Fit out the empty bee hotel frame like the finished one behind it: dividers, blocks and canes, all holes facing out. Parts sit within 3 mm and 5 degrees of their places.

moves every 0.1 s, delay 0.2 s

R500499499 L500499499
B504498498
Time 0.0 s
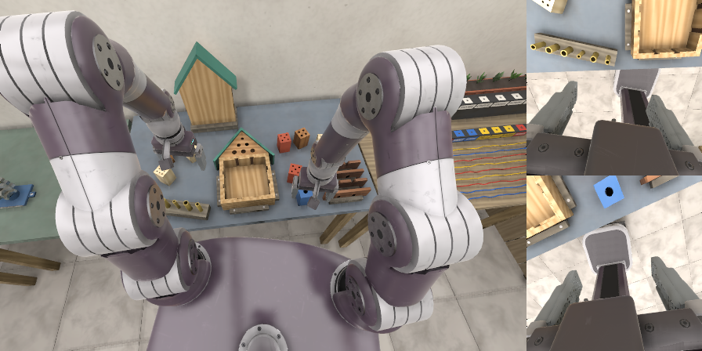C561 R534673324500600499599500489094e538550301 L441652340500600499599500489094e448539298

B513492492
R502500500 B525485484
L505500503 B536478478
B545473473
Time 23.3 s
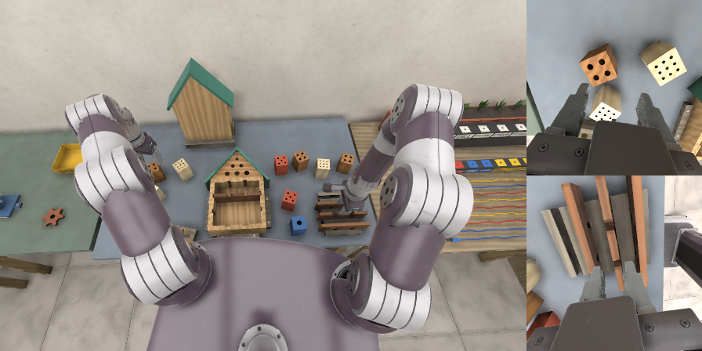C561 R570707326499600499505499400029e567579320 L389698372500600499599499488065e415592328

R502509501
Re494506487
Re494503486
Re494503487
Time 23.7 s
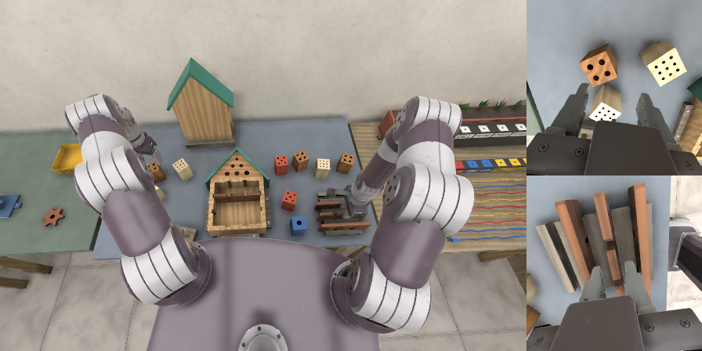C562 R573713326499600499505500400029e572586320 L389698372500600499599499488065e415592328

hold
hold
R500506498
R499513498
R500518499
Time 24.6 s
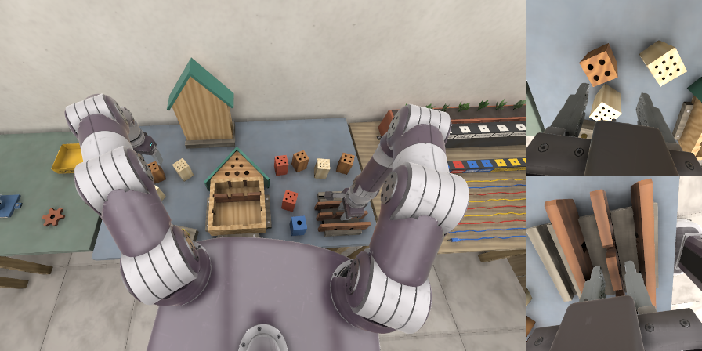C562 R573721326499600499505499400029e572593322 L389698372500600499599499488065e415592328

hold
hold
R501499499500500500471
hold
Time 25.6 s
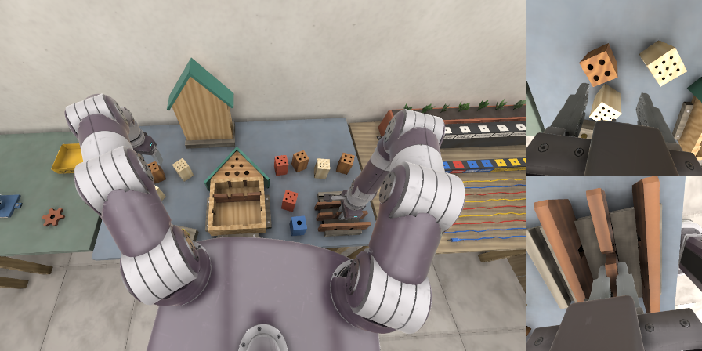C562 R573723326500600499505499400011e572596322 L389698372500600499599499488065e415592328

R500463499
R498454499
R487455499
R474464500
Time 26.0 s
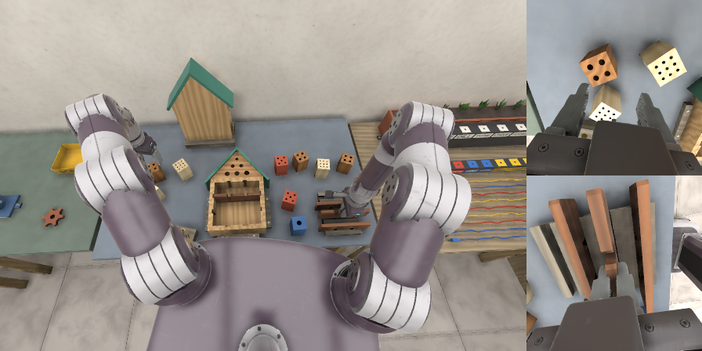C562 R573714326500600499505499400011e571587320 L389698371500600499599500488065e415592328

R460476501500500500500e462479494 Le500500501
R450487502
R445492501500500499500
R445494502
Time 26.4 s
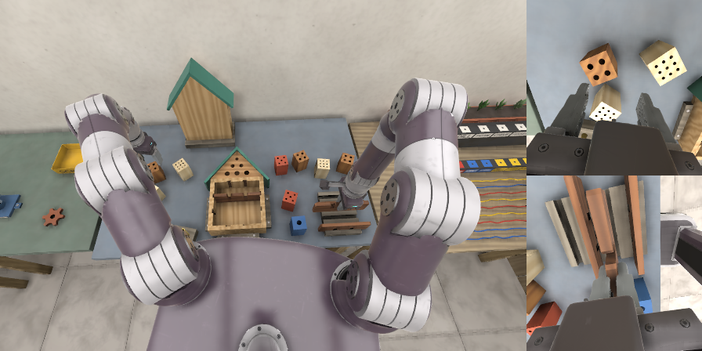C561 R562699326500600500505500400011e560572317 L389697372500600499599500488065e415592329

R445496502
R445496503
R444496503500500499500
R444497503
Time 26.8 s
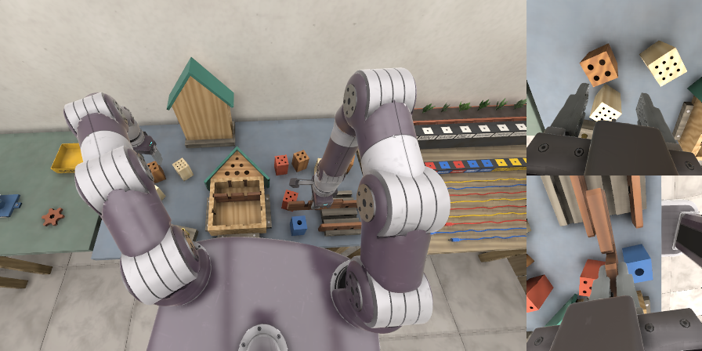C562 R539696326501600500505500400011e540569319 L389697372500600499599500488065e415592328

R444498504500500498500
R444498505
R444499504
R445502500501500499500
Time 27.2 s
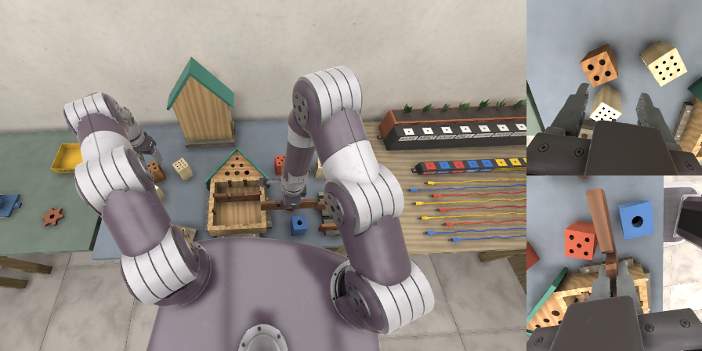C562 R516696327500600499505499400011e520569317 L390697372500600499599500488065e415592328

R445504499500500500500
R446505500
R448508500
R453512500500500500500
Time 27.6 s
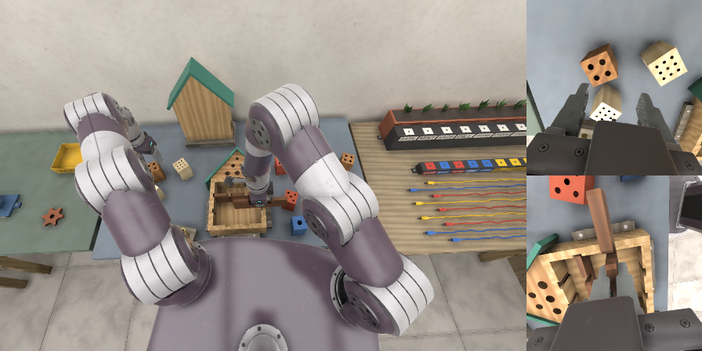C561 R492697329505600500505499400011e504573310 L390697372500600499599499488065e416591329

R471516499
R489517499
R499511499
hold
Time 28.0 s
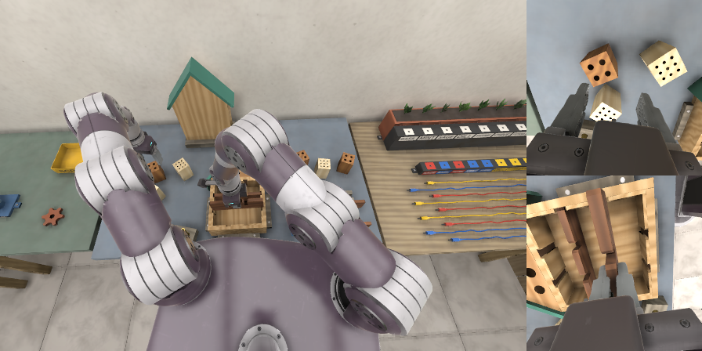C562 R474702329506600499505499400011e494582306 L390697372500600499599499488065e416591329

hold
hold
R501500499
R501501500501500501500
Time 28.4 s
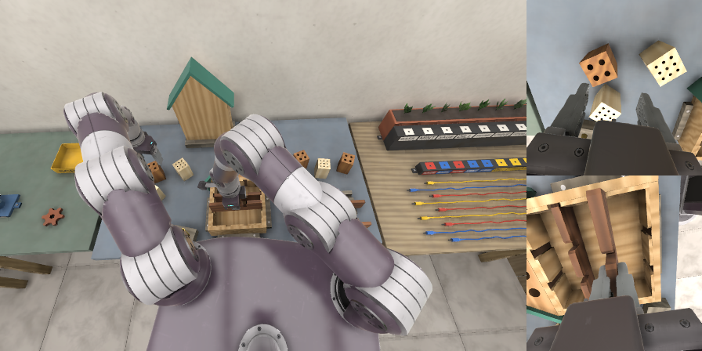C562 R473705329505600500505499400011e493585307 L390697372500600499599500488065e416591328

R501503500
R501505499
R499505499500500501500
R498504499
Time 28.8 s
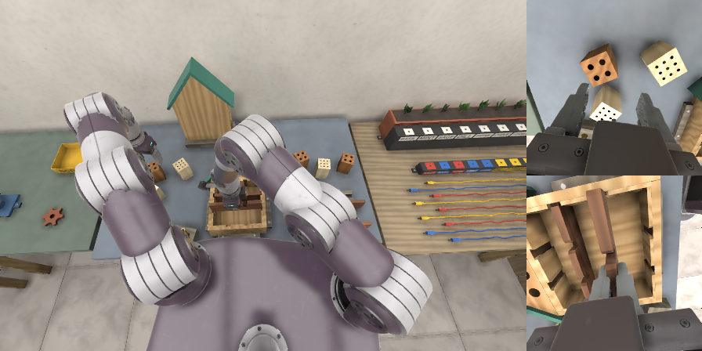C562 R474706329504600500505500400011e493585307 L390697372500600499599499488065e416591329

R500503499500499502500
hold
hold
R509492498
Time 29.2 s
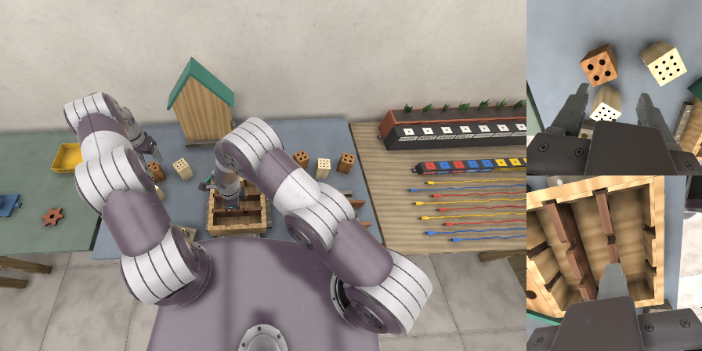C562 R473708329503600500506500400000e493587308 L390697372500600499599499488065e416591329

R519485496500500500529
R534484494
R546488493
R553492492
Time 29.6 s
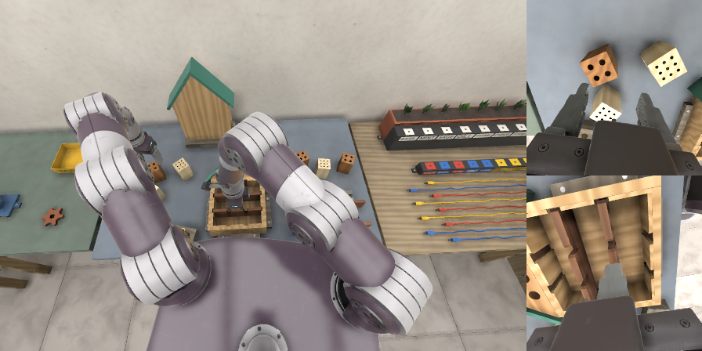C562 R477705329502600500506500400003e495583308 L390697372501600499599499488065e416591328

R553494492500500500500
R549495493
R544496494
R543497494
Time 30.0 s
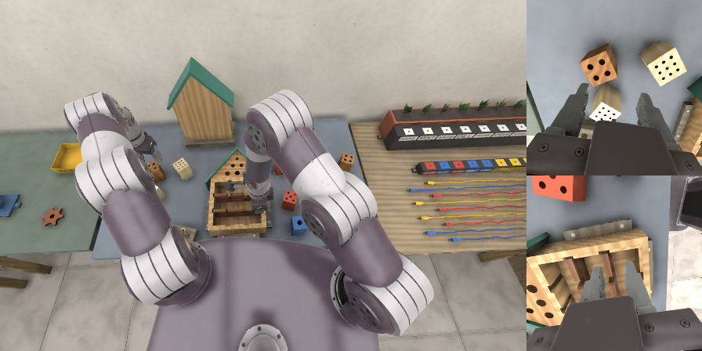C562 R497701326501600500506500400029e505575313 L390697372500600499599499488065e416592329

R547498493
R551499492501501499500
R556499490
R556499491500500500500
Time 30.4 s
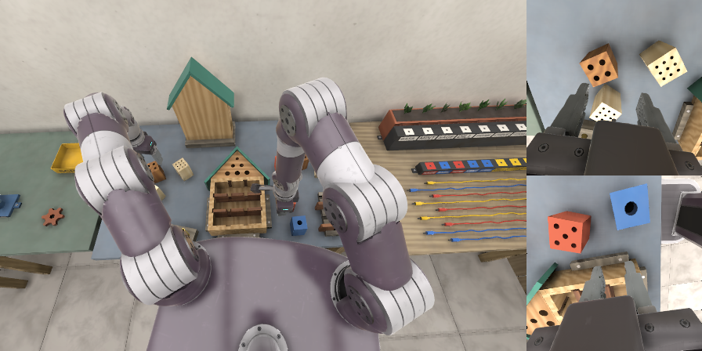C562 R516700323500600499506499400029e519573315 L390697371501600499599499488065e416592328

R554500493
R554501494
R554502493
R554503492
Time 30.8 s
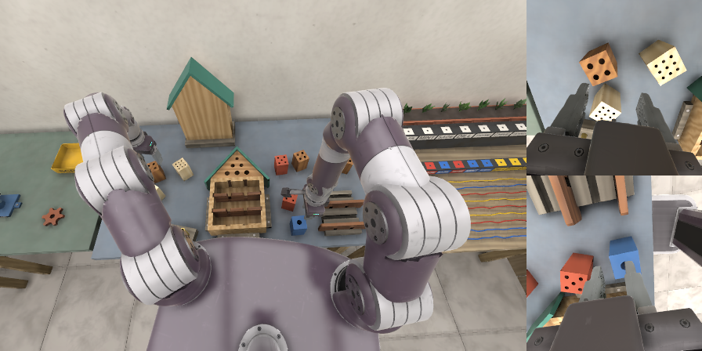C561 R539700320499600500505500400029e540573312 L390697372500600499599499488065e415592329

R555504493
R551509493
R542517495
R529522497
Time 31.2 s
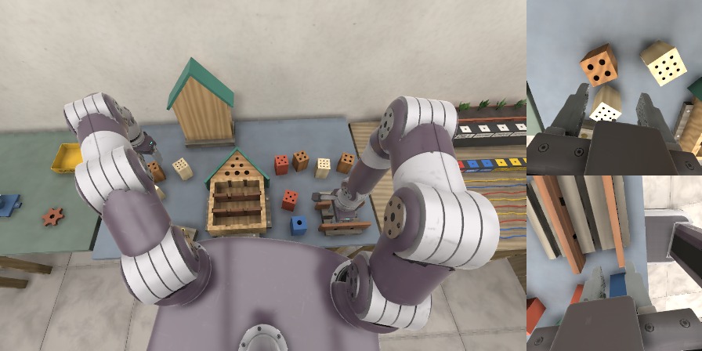C561 R561702316499600500505500400029e560575309 L389697372501600499599499488065e415592329

R515520499
R505514500
R501506500
hold
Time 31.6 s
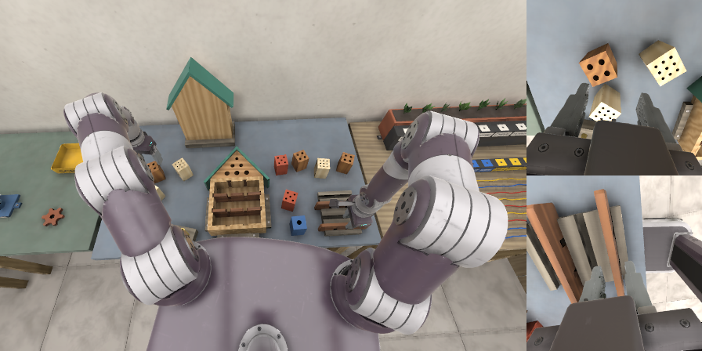C562 R573710315499600499505500400029e570583307 L389697372500600499599500488065e415592329

hold
R501500499
R501503499
R501508499500501501500
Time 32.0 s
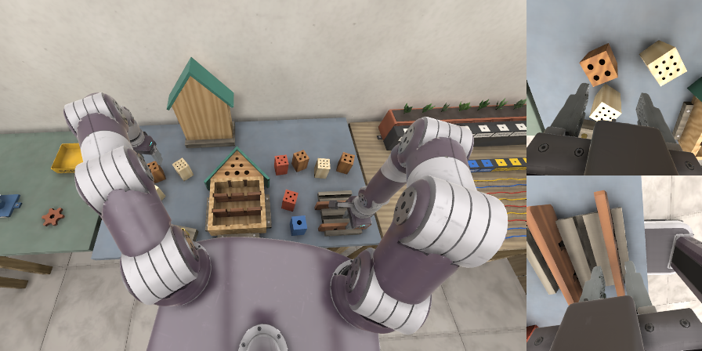C561 R574712315500600500505500400029e570585307 L389697372500600499599499488065e415592329

R501514499
R501520499
R500521499
R500515499
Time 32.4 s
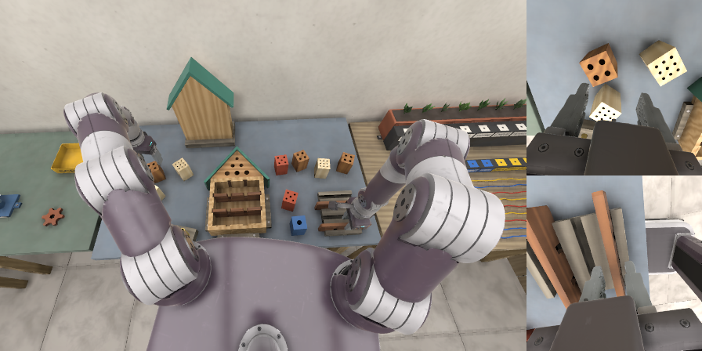C561 R574716315499600499504499400029e571589308 L389697372500600499599499488065e415592329

R500509499
hold
hold
hold
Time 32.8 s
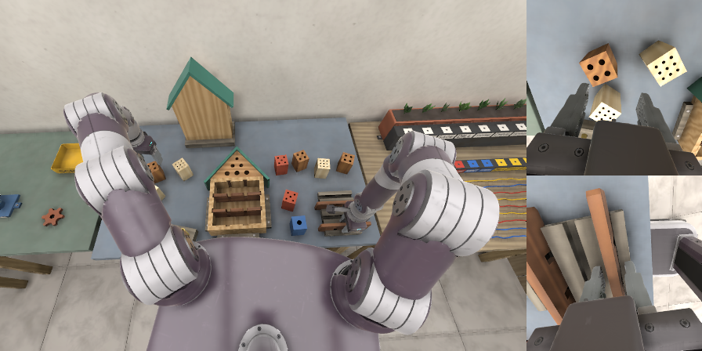C562 R573723315499600499505499400029e571596308 L389697372500600499599499488065e415592329

R501500499500500500471
hold
hold
hold
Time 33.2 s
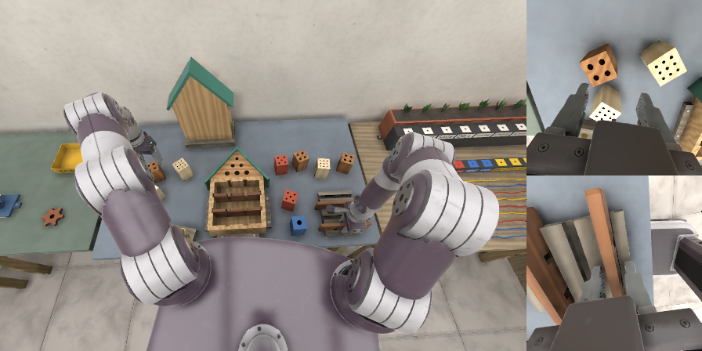C561 R574723315499600499505499400021e571596308 L389697372500600499599499488065e415592329

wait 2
R501489499
R501476499
R500463499
R497455499500499500500
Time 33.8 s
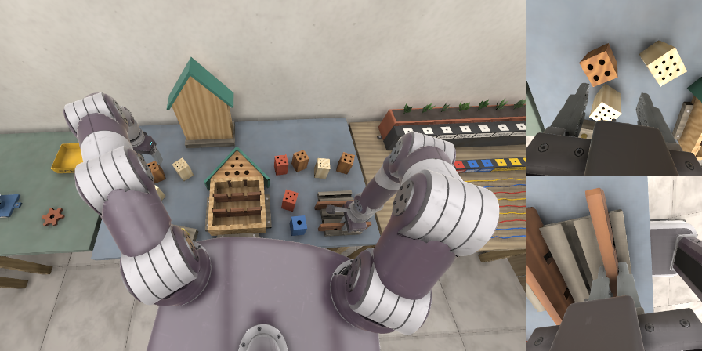C562 R574721315499600500505500400013e571595307 L389697372500600499599499488065e415592328

R487456500498494500500
R474465502496488501500
R460478505497483501500
R450488508499480501500
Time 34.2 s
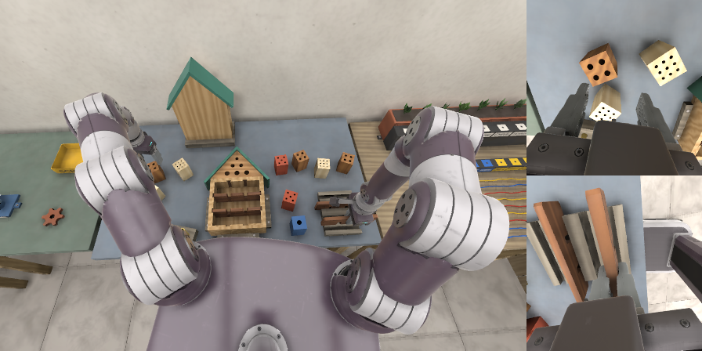C561 R571704316500600499508499400013e568577308 L389697372500600499599500488065e415592329

R446493509500478501500
R446495507500478501500
R446497507500478501500
R449498508500478501500
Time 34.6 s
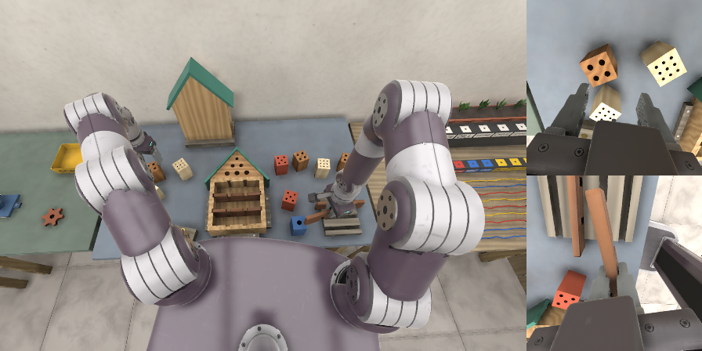C562 R552697320501600497535496407013e551570313 L389697372500600499599500488065e415592328

R462500505500484501500
R476501502500490501500
R483500501500492501500
R484499501500492501500
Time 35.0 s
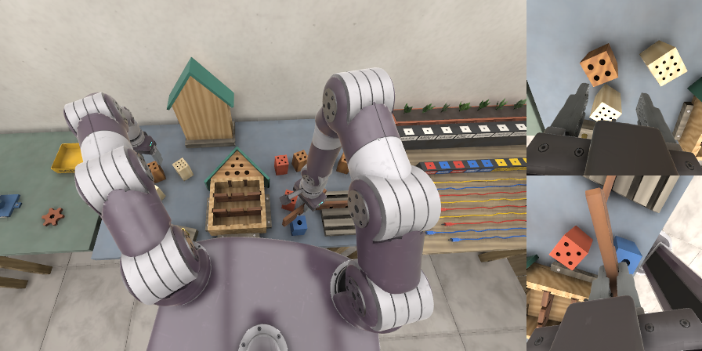C562 R532696324502600497561496421013e533569318 L390697372500600499599499488065e416592328

R484500501500493501500
R483500502500493500500
R471500504500488501500
R457500506499482501500e471505492
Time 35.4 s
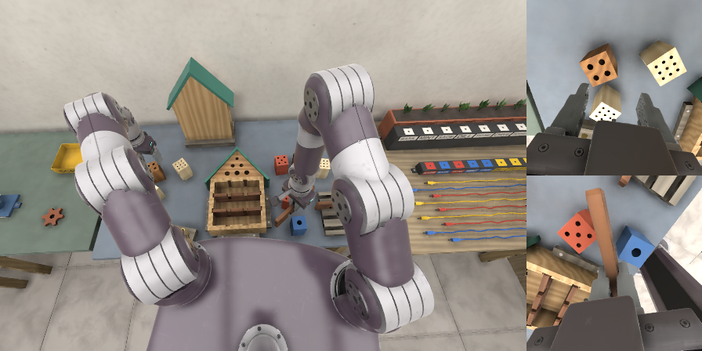C562 R524696325502600497569497428013e526569319 L390697372500600499599500488065e415592329

R448500510499479501500
R443500507498477502500
R444498509499477502500
R447501509500478502500
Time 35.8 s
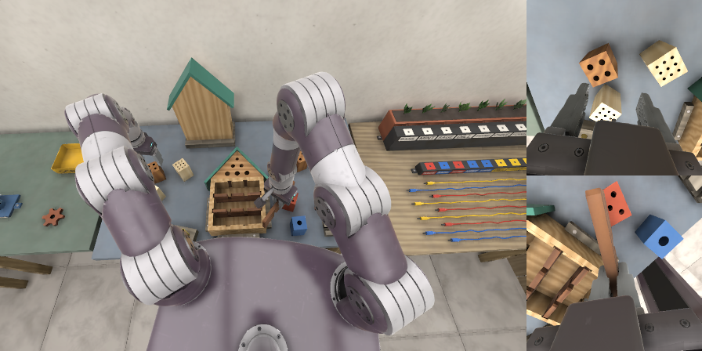C562 R508697328503600497584496446013e514571316 L390698371500600499599499488065e415592328

R448502509500478502500
R448503509499478502500
R450506509499479502500
R453510509499480502500
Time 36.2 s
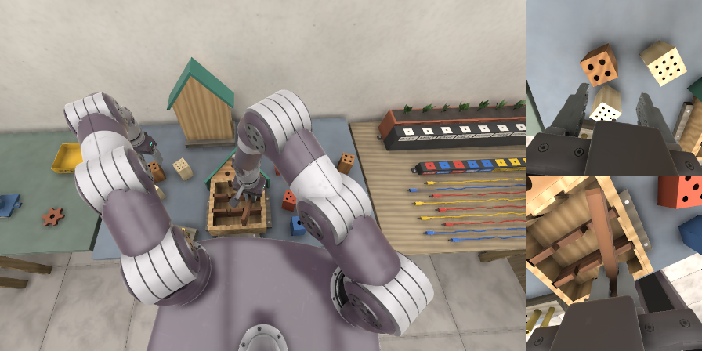C562 R485697333502600497597497477013e502577311 L390697372500600499599500488065e416592329

R469514506499486502500
R488516502
R499511500
hold
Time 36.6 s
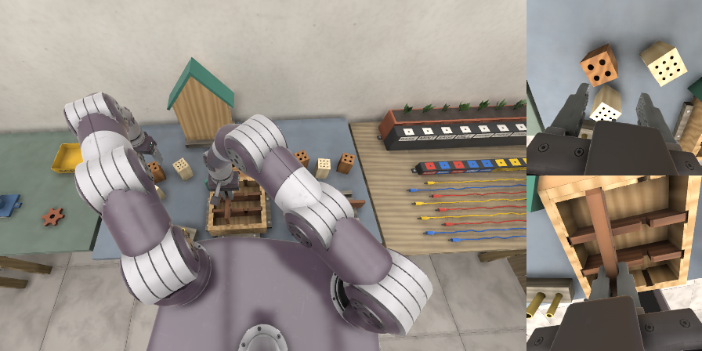C562 R466702336502600494600499505013e494588309 L390697372500600499599499488065e416592329

hold
R502499499
hold
R501500500
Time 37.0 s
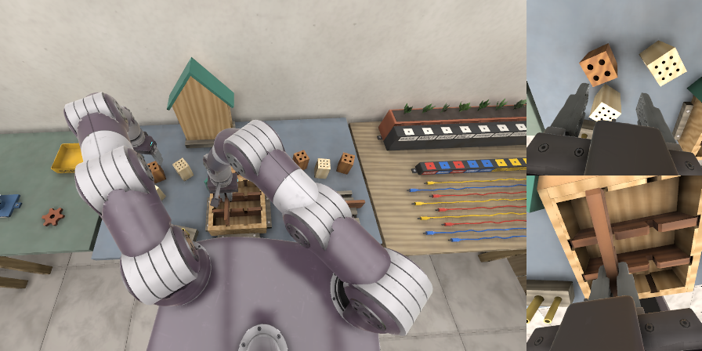C562 R465705337501600495600500505013e493591310 L390697372500600499599500488065e416592328

R501501500500500499500
R502504500
R501505499
R501505500501500500500
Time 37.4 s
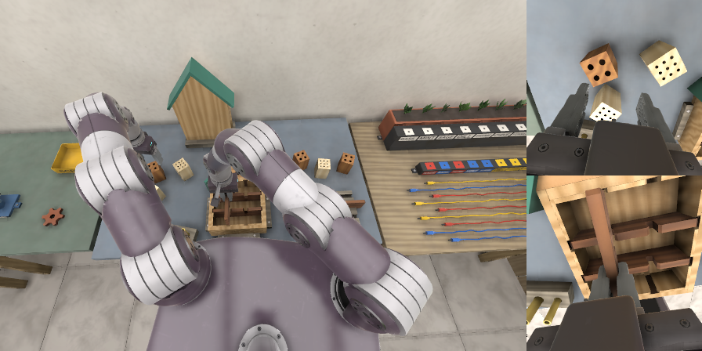C562 R465706337502600495600499505013e493592310 L390697372500600499599499488065e416592328

R501503501
R501503500502500500500
R501502499503500501500
R501502499503500501500
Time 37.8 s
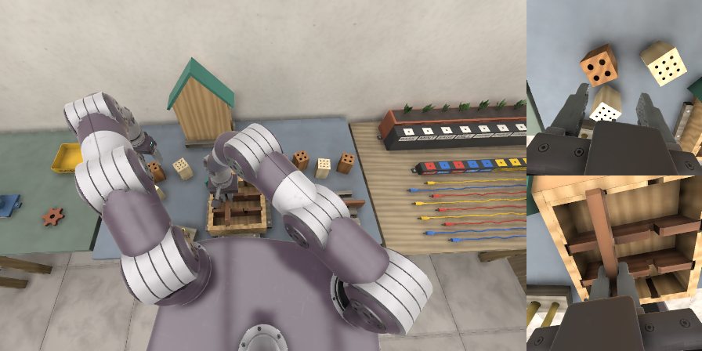C562 R465708337502600495600498505013e493594310 L390697372500600499599499488065e416592329

R501502498502500500500
hold
hold
hold
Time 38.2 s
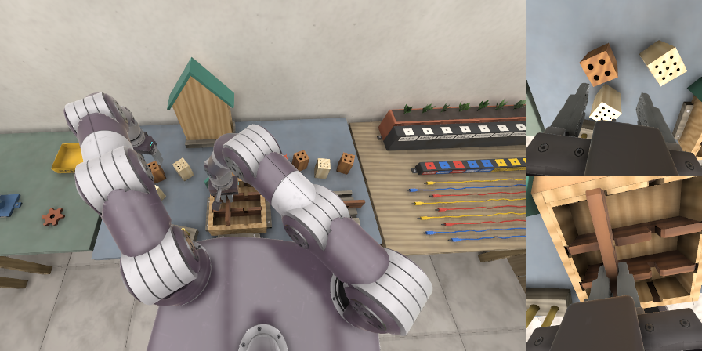C561 R465709337501600499600499505012e492594310 L390697372500600499599499488065e416592329

hold
hold
R501505499
R501512499
R501520499
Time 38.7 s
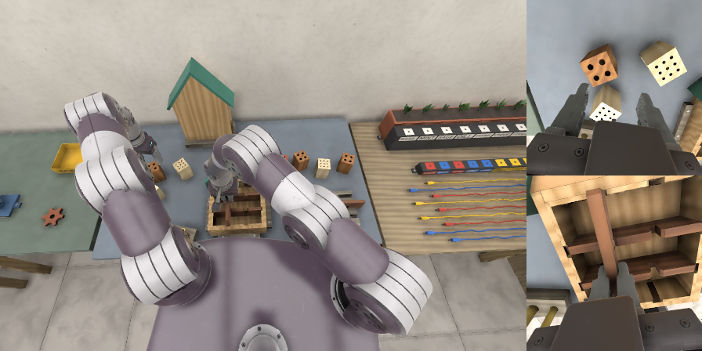C562 R465710337502600499600498505012e492594309 L390697372500600499599499488065e416592329

R501523499
R501520499
R501514499
R501508499
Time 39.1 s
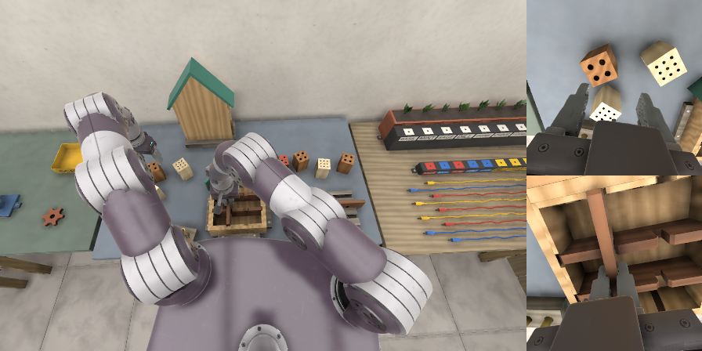C562 R465718337502600499600498505011e492602310 L390697372500600499599499488065e416592329

R501504498
hold
hold
R501499499500500500500
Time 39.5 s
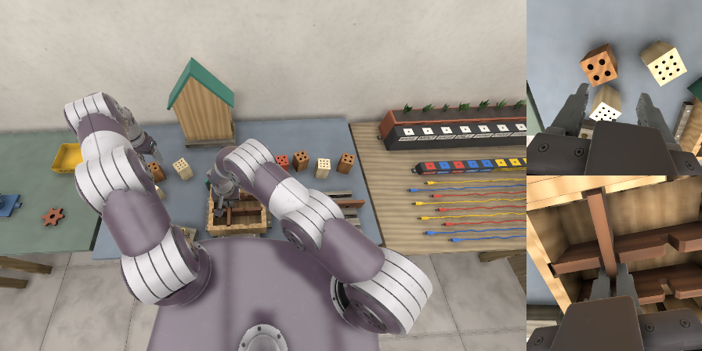C561 R465722337502600499600499505011e491606311 L390697372500600499599499488065e416592329

hold
hold
R501499499
R501499499500500500513
hold
